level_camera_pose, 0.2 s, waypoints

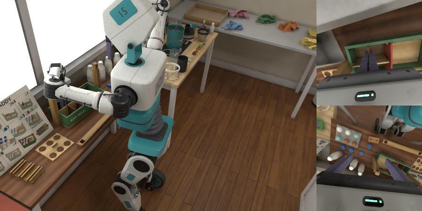R -217 862 1528, 0 100 0, -29 0 -96, 128. L -505 1109 1293, -1 100 0, 54 0 84, 5. Base. Camera 1184, 4 64 77, 100 -6 0
R446715632500600500471500404128 L374777573499600500554500584005 B500500500

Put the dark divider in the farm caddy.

L374777573499600500554500584026
